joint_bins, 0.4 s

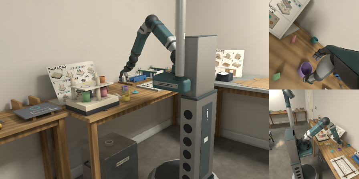R joints 5 41 108 -6 0, 638 -38 876, 0 0 -100, 100 -9 0, 71, tips 15 4 125, 22 90 126, 4 90 125. Torso joints 650. Base. Camera -808 1327 1326, 67 -69 -25, -72 -69 -3

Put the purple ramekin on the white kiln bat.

128 135 126 123 128 190 128 128 128 128 128 128 128 128 128 128 128 128 128
